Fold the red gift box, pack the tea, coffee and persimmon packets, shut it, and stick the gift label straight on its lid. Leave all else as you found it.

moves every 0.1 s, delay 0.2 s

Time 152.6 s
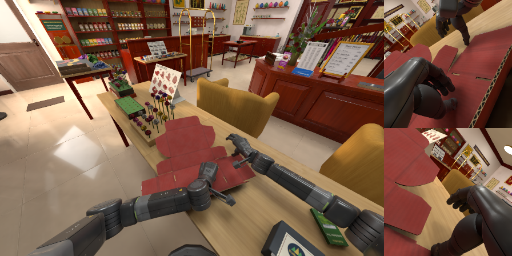C540 R559641371486583554478444580080t515501625i521596625m504596625r487597622l472595607e615603263 L526646332514593535466538414011t515466624i521441625m504440625r488440621l472438610e433622281 E502538

R513501482500506500500t500495499
R513501481500506500500 Lt499505501
R512501481500505500500t500494499
R511501480500505499500
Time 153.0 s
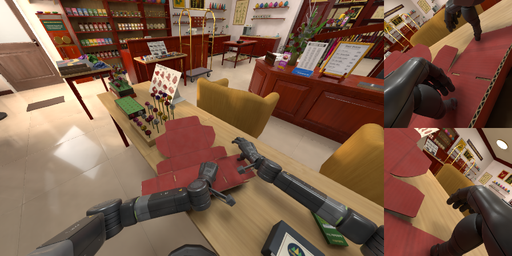C540 R565641364489583555485444581081t515500625i521596625m504596625r487597622l472595607e618604255 L526646332514593535466538414010t515466624i521441625m504440625r488440621l472438610e433622281 E502538

R510502480500505499500
R509502480500506500500t499495499e507498483
R506502486t499494498e505498489
R502501494e502498495
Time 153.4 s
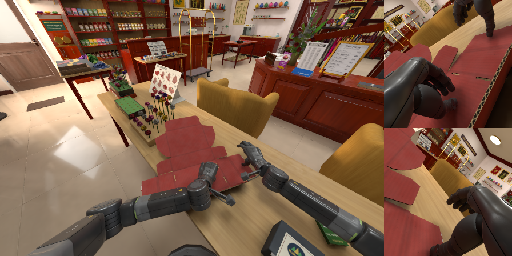C540 R569641356494583556490444582082t516499625i521596625m504596625r487597622l472595607e621604247 L526646332514593535466538414010t515466624i521441625m504440625r488440621l472438610e433622281 E502538

R504494502t499494499e503495501
R508485507
R513475506t499499500
R517470501t500503501
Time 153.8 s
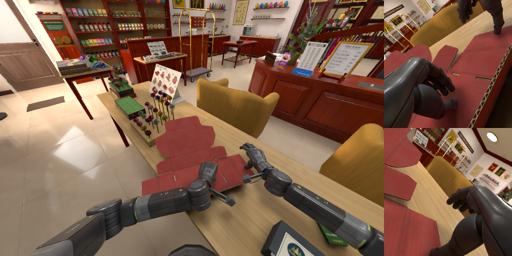C540 R571640354495583556493444582087t515494623i521596625m504596625r487597622l472595607e622603244 L526646332514593535466538414010t515466624i521441625m504440625r488440621l472438610e433622281 E502538

R521467495t500504501
R521467493
R514477495
R506490498 Lt500505501
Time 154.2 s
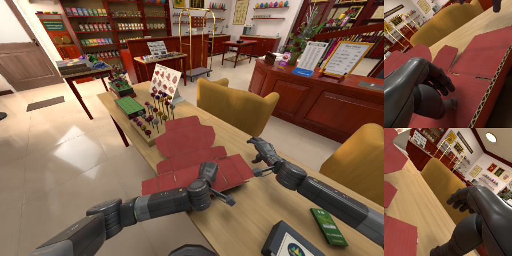C540 R579628353495583556493444582085t515496624i521596625m504596625r487597622l472595607e628594244 L526646332514593535466538414010t515466624i521441625m504440625r488440621l472438610e433622281 E502538

R500499500
hold
hold
R486504513498497499500t500505500i500494500m500495500r500495500l500495502 L498502501
R473509525497494499500t500510500i500489500m500490500r500490500l500490502 L498501501
